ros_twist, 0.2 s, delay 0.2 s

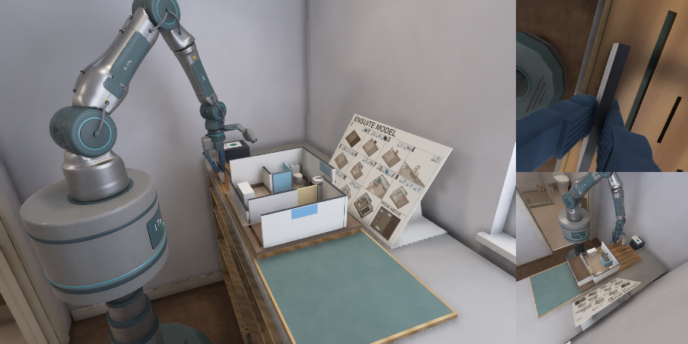R 351 356 57, 0 0 -100, 98 21 0, 7. Base. Camera 432 -831 562, 5 91 -41, 99 -9 -7

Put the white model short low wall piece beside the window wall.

twist: {linear: {x: 0.009, y: -0.038, z: 0.231}, angular: {x: 0.00, y: 0.00, z: 0.00}}
gripper: {position: 0.000}
cmd_vel: {linear: {x: 0.000, y: 0.000}, angular: {z: 0.00}}
